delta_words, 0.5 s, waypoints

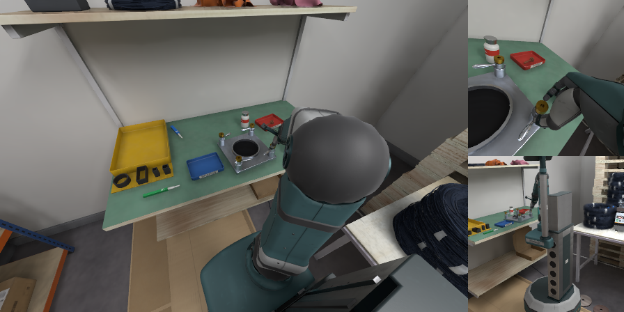R 191 503 561, -27 93 23, 64 0 77, 23, tips 14 21 124, 15 73 125, 7 44 68. Base. Head -26 46. Camera 593, 0 72 70, 100 0 0

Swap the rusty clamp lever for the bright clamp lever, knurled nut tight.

R up 32 near 2 tipaway 1 cw 1 tipleft 1 open 24t502484500i500517500m499500505 B500500500
